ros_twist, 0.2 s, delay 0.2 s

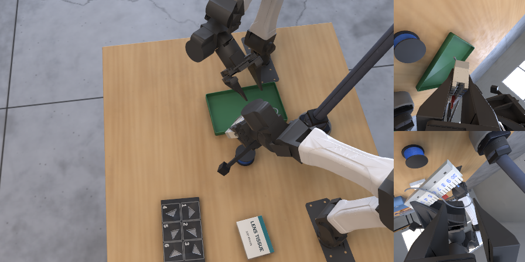R 173 -72 178, -38 77 -52, -93 -29 24, 45. L 241 5 130, 7 -70 -71, 37 -64 67, 19. Camera 455 545 1169, -10 -48 -87, -97 24 -2

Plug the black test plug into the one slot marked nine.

right_twist: {linear: {x: 0.008, y: -0.003, z: -0.011}, angular: {x: -0.26, y: 0.45, z: -0.46}}
right_gripper: {position: 0.045}
left_twist: {linear: {x: 0.000, y: 0.000, z: 0.000}, angular: {x: 0.00, y: 0.00, z: 0.00}}
left_gripper: {position: 0.009}
